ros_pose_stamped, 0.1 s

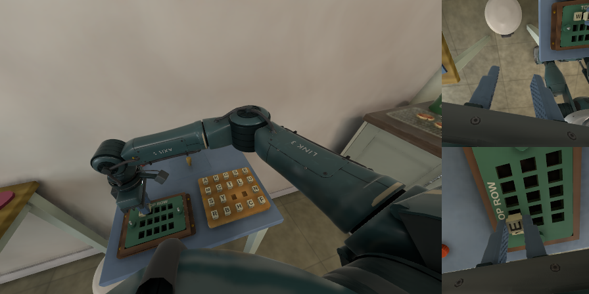R 391 130 66, -1 -1 -100, -100 -1 1, 21. L 341 335 283, 0 1 -100, -32 -95 -1, 44. Base. Camera 110 -25 498, 72 -22 -65, -29 -96 0
right_pose: {position: {x: 0.3913, y: 0.1301, z: 0.0658}, orientation: {x: 0.712, y: -0.703, z: -0.001, w: 0.005}}
right_gripper: {position: 0.0208}
left_pose: {position: {x: 0.3414, y: 0.3352, z: 0.2834}, orientation: {x: -0.987, y: 0.163, z: -0.001, w: 0.003}}
left_gripper: {position: 0.0437}
base: {forward: 0.0000, left: 0.0000, turn_left: 0.000}

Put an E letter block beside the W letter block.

right_pose: {position: {x: 0.3921, y: 0.1293, z: 0.0638}, orientation: {x: 0.710, y: -0.704, z: -0.001, w: 0.005}}
right_gripper: {position: 0.0150}
left_pose: {position: {x: 0.3412, y: 0.3350, z: 0.2832}, orientation: {x: -0.987, y: 0.163, z: -0.001, w: 0.003}}
base: {forward: -0.0001, left: 0.0000, turn_left: 0.000}
